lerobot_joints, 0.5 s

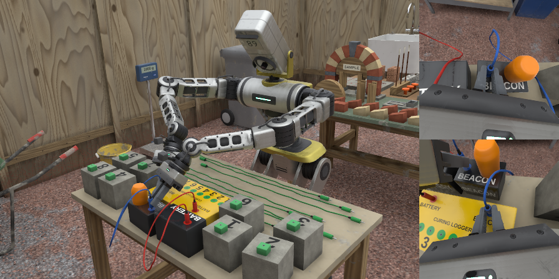R joints 101 29 -117 94 54 -39 67, 598 -71 88, 66 27 -71, 38 -92 0, 13. L joints 86 9 -94 54 59 -46 44, 708 24 106, 70 -18 -69, -25 -97 0, 13. Torso joints 306. Base. Camera 1355 965 724, -65 -67 -35, -70 71 -5
{"right_j1.pos": 100.6, "right_j2.pos": 29.3, "right_j3.pos": -117.0, "right_j4.pos": 94.1, "right_j5.pos": 53.6, "right_j6.pos": -38.9, "right_j7.pos": 67.0, "right_grip.pos": 12, "left_j1.pos": 86.1, "left_j2.pos": 9.1, "left_j3.pos": -93.6, "left_j4.pos": 53.8, "left_j5.pos": 59.4, "left_j6.pos": -46.4, "left_j7.pos": 43.7, "left_grip.pos": 12, "t1.pos": 306.3, "forward.pos": 0.0, "left.pos": 0.0, "turn_left.pos": 0.0}

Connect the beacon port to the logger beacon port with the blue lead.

{"right_j1.pos": 97.6, "right_j2.pos": 28.1, "right_j3.pos": -117.5, "right_j4.pos": 91.5, "right_j5.pos": 52.7, "right_j6.pos": -37.7, "right_j7.pos": 66.8, "right_grip.pos": 0, "left_j1.pos": 84.3, "left_j2.pos": 7.3, "left_j3.pos": -95.4, "left_j4.pos": 49.9, "left_j5.pos": 61.6, "left_j6.pos": -44.2, "left_j7.pos": 42.0, "left_grip.pos": 0, "t1.pos": 306.6, "forward.pos": 0.0, "left.pos": 0.0, "turn_left.pos": 0.0}
